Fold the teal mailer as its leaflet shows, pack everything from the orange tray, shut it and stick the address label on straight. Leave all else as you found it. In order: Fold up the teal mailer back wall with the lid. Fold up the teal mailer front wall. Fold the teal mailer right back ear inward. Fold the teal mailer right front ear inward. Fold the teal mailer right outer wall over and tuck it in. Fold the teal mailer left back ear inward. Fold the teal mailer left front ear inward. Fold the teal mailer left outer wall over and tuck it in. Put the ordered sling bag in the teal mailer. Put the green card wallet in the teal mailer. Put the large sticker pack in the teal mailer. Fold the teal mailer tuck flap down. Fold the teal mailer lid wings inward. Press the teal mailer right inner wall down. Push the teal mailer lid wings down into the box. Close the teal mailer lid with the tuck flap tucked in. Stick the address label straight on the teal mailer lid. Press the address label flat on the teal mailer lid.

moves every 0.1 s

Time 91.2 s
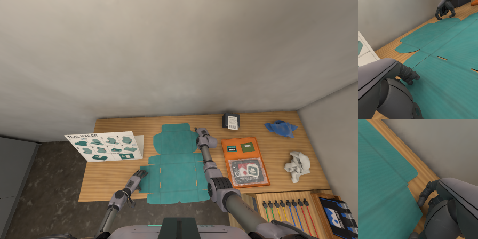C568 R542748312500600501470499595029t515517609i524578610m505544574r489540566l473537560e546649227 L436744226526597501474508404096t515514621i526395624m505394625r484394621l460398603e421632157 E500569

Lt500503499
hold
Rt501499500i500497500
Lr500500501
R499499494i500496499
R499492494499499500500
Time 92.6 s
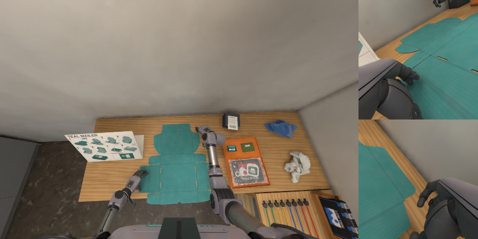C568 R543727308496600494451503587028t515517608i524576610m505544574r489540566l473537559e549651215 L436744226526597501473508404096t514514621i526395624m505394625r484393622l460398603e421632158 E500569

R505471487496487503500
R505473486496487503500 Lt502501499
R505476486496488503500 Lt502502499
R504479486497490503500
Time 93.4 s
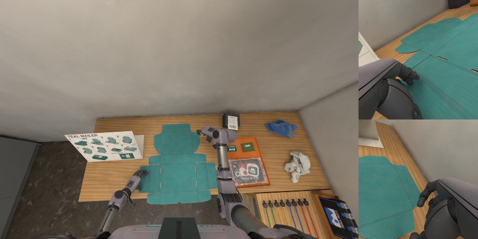C568 R545711299492599486430505572029t515517608i524577610m505544574r489540566l473538560e556652212 L436744226526597501473508404096t515514621i526395624m505394625r484393622l460398603e421632158 E500569

Lr500502501
hold
hold
R503501498
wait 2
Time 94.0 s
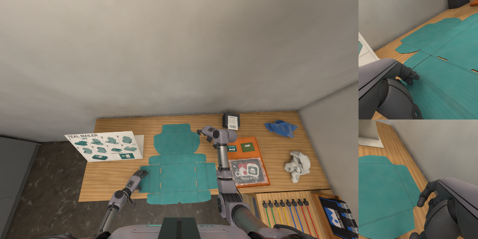C568 R545711299493599486430505571029t515517608i524577610m505544574r489540566l473538560e556652212 L436744226526597501473508404096t515514621i526395624m505394625r484393622l460398603e421632158 E500569

hold
R501509502501504499500 L504508495499499499500
R501519506502508498500 L504508495498499499500
R501530511503512497500 L504509495497500499500
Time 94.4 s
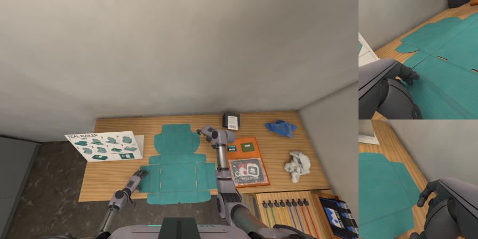C568 R545714300493599487433505574029t515517608i524577610m505544574r489540566l473538560e555652212 L436744226525597501473508404096t515514621i526395624m505393625r484393622l460398603e422632157 E500569

R501537516504515497500 L504509495497500499500
R501541517504517496500 L504510496496500499500r500503501
R502541517505518495500 L504510496495500499500
R501541517505518495500 Lr500504501
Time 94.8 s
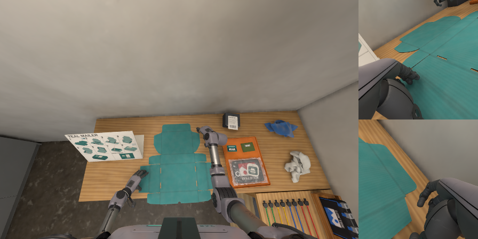C568 R545733308496600494455503589029t515517608i524577610m505544574r489540566l473538560e551651218 L436744225524597500473506404096t515514621i526395624m505392625r484392621l460398603e423632157 E500569

R502538516505516496500 Lm500502501
R501530510504510497500 Lm500503501
R501523503502505498500 L504510496r500505502
R500515497
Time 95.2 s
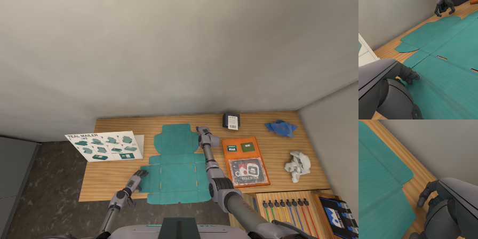C568 R545747313499600499470500595029t515517608i524577610m505544574r489540566l473538560e548649227 L436744226524597500473507404096t515515621i526395624m505393625r484392621l460398603e423632157 E500569

R500508494 Lm500503502
R499504491 Lt501501500r501505502
R498502489
R499502491t501500501
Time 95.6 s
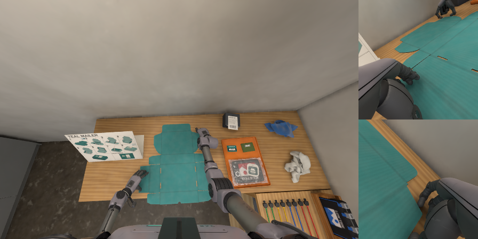C568 R544748311499600500471499596029t515517608i524577609m505544574r489540566l473538560e547649226 L436744226525597500474507404096t515516621i526395624m505394625r484393621l460398603e423632157 E500569

Ri500499501 Lr501505502
hold
Ri500497500
Ri500497500 Lt500500499
hold
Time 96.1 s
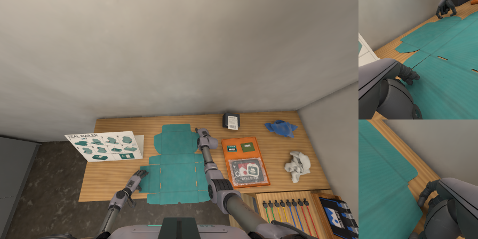C568 R544748310499600500471499596029t515516609i524578610m505544574r489540566l473538560e547649225 L436744226524597501474507404096t515516620i526395624m505394625r484393622l460398603e422632157 E500569

R500502495
R500496494i500497500
R500489494499499500500
R500483494499497501500i500496500
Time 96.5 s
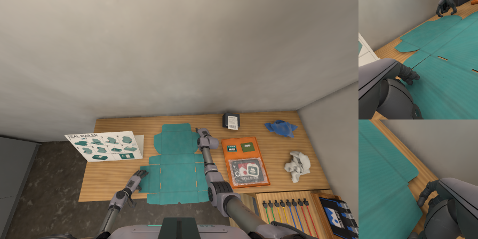C568 R544745310500600500470500596029t516517609i524578610m505544574r489540566l473538560e547650222 L436744226524597501474508404096t514515620i526395624m505394625r484393622l460398603e422632157 E500569

R500481494499496502500i500495499
R501477492498493502500
R501473491497491502500 Lm500501501
R501470490496488503500 Lt501500501r501505502
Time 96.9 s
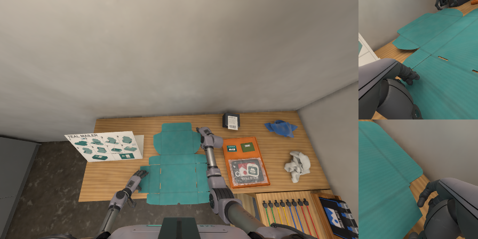C568 R544734308497600498461501592029t516517609i524576610m505544574r489540566l473538560e548651216 L436744226525597501474508404096t514516620i526395624m505394625r484393622l460398603e422632157 E500569

R502471489495487503500i500496499
R503472487495486503500
R503471485496486503500 Lt502499500r501506501
R503472484496486503500i500498499
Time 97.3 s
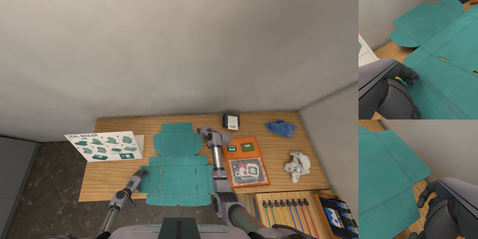C568 R545721303494599492444504583028t516517609i523574609m505544574r489540566l473538560e552652212 L436744225525597501473507404096t514517620i526395624m505394625r484393622l460398603e422632157 E500569

R503474484496486503500
R503477485497488503500
R503481486497490503500i500501500
R502490491 Lt501499501m500499502
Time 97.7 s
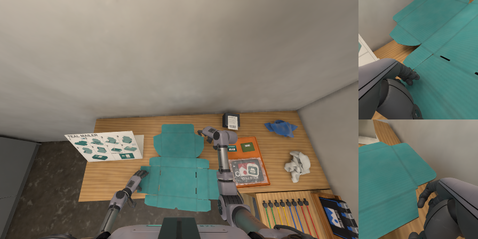C568 R546712298492599487432505573028t516517609i523575609m505544574r489540566l473538560e557652210 L436744225525597501473508404096t515517620i526395624m505395625r484393621l460398603e422632157 E500569

R501497496
Lm500498502
R500501498500499500500i500501501 Lr501506502
hold
Lm500497501
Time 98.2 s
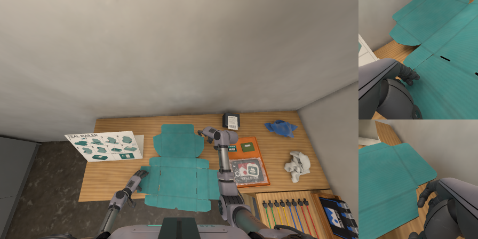C568 R546711298492599487431504573028t516517609i524575609m505544574r489540566l473538560e557652210 L436744225525597501473508404096t515517620i526395624m505395625r484394622l460398603e422632157 E500569

hold
Ri500502501 L502511496496500499500t500499501
L502511496498500499500m500496501
L502510496498500499500
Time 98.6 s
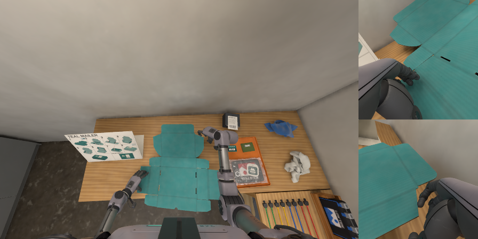C568 R546711298492599487431504573028t516516609i524576609m505544574r489540566l473538560e557652210 L436744225526597502474509404096t515519620i526395624m505396626r484395622l460398603e421632158 E500569

R500501498i500502501 L502510496499499499500
Lm500495500
R501501497 L502510495498500499500
R503502493500502500500 Lm500501499r500503501
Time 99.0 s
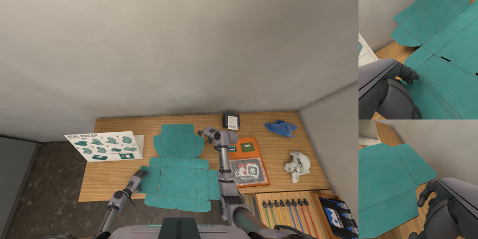C568 R547711297492599487431504573029t516516609i524577610m505544574r489540566l473538560e558652209 L436744225526597503474510404096t515519619i526395624m505391626r484395622l460398603e421632158 E500569

R505503487500504500500 Lt499496501m500503499
R507503484499504499500
R507503485500503499500 Lr500503502
R505502490500502500500
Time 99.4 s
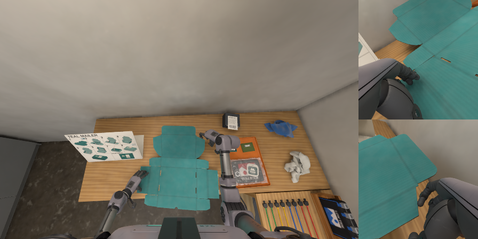C568 R549712292492599487436505577029t516516609i524578610m505544574r489540566l473538560e559652203 L436744225526597503474510404096t515518619i526395624m505394625r484394622l460398603e421632158 E500569

Ri500499500
Ri500498499
R500501498
R500500496
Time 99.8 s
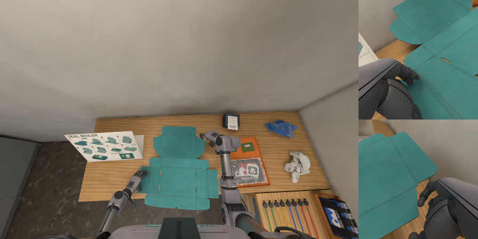C568 R549712292492599487436505577029t516516609i524578610m505544574r489540566l473538560e560652202 L436744225526597503474510404096t515518619i526395624m505394625r484394622l460398603e421632157 E500569

R503497489i500498500
R506492480499498501500i500498500
R507485470498495501500 Lr500503501
R505478465498493502500i500498500
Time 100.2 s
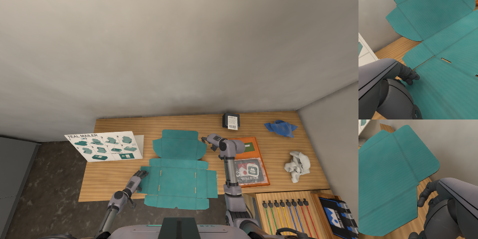C568 R551707283491599485433505574029t516517609i524577610m505544574r489540566l473538560e563651196 L436744225526597503474510404096t514518619i526395624m505394625r484394622l460398603e421632157 E500569

R503476462499492502500
R501476459499491502500
R500478455499491503500 Lr500503501
R500483454500491503500
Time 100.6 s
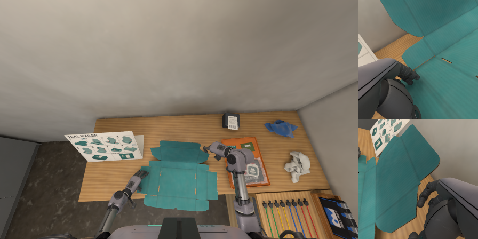C568 R551696266489598485424502565028t516517609i524576609m505544574r489540566l473538560e571647181 L436744225526597503473510404096t513519618i526395624m505394625r484394622l460398603e421632157 E500569

R500489452501492503500
R499494453501493504500 Lt502497502
R499500452501493504500 Lr500503501
R498508454501494505500i500500501
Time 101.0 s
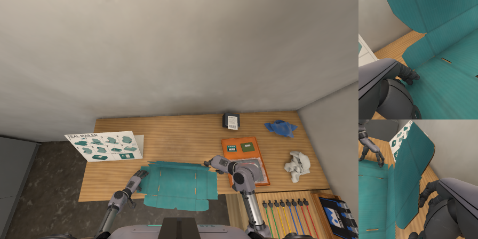C568 R550694246485598485418496557028t516517609i524575610m505544574r489540566l473538560e581637164 L436744225526597502473510404096t513518618i526395624m505394625r484394622l460398603e421632158 E500569

R497518458501494506500
R496526462502494506500i500501500 Lt502498502
R495533467502495507500
R495538473502495507500 Lt503497502
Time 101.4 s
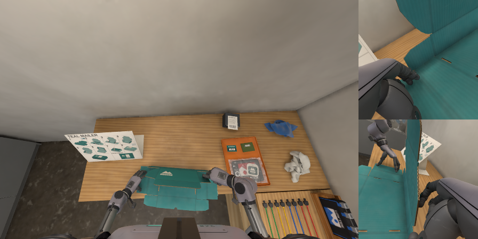C568 R548707231477596486414486550028t516517609i524576610m505544574r489540566l473538560e584629155 L436744225526597502473509404096t514519619i526395624m505394625r484394622l460398603e421632158 E500569

R495541480502495506500
R495543485502496505500
R495544487502496503500 Lr500502501
R496545487502496501500
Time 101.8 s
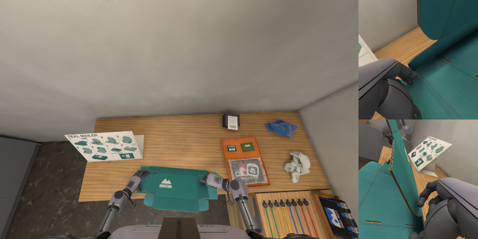C568 R545725224471595488413479544028t516517609i524576609m505544574r489540566l473538560e579634159 L436744225526597502473509404096t514519619i526395624m505394625r484394621l460398603e421632158 E500569

R497542484501497498500
R498540482501498496500
R499533483500498494500 Lt503497502
R501524488498499493500
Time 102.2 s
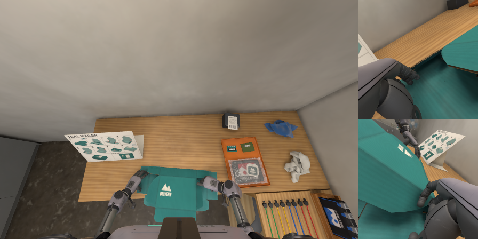C568 R544740219476596488411483541028t516517609i524576609m505544574r489540566l473538560e572639163 L436744225526597502473509404096t514519619i526395624m505394625r484394621l460398603e421632158 E500569

R501514491
R500505494
R500494499500499500500i500501501 Lt504497502
R500484504501500503500
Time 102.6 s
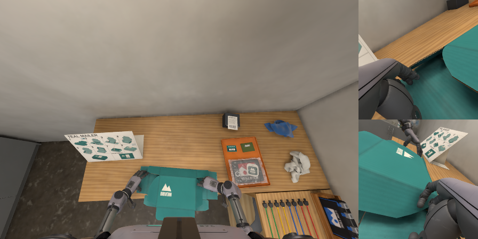C568 R544740218476596488411483541027t516517609i523574609m505544574r489540566l473538560e571639163 L436744225526597502473509404096t514519619i526395624m505394625r484394621l460398603e421632158 E500569

R501472516500501504500i500503502 Lr500501502
R502464528499502503500
R503463539498505499500
R505468544497507494500
